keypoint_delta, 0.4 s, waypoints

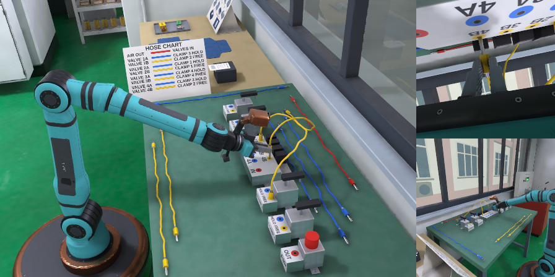R 157 908 1277, 85 45 27, -30 0 95, 13. Base. Camera 1001, -4 55 83, 100 7 0

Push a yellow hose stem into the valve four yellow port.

R501504499495501514502500490 B500499500
